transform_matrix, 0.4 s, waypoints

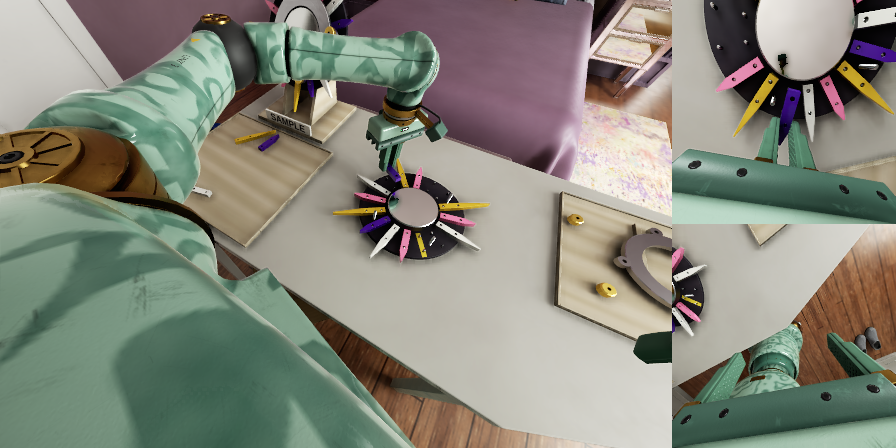R 384 -155 256, 0 0 -100, 0 -100 0, 110. L 566 286 61, -1 0 -100, -96 26 1, 13. Base. Head 48 57. Camera 192 52 455, 36 40 -84, 74 -67 0
right matrix: 1.000 0.001 -0.001 0.384 0.001 -1.000 -0.001 -0.155 -0.001 0.001 -1.000 0.256; gripper: 0.110
left matrix: -0.264 -0.964 -0.010 0.566 -0.965 0.264 0.001 0.286 0.002 0.010 -1.000 0.061; gripper: 0.013
base: 0.000 0.000 0.000
head: 0.835 0.996

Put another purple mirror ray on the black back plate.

right matrix: 1.000 0.001 -0.001 0.383 0.001 -1.000 -0.001 -0.155 -0.001 0.001 -1.000 0.256
left matrix: -0.274 -0.962 -0.010 0.568 -0.962 0.274 0.001 0.283 0.002 0.010 -1.000 0.058; gripper: 0.000
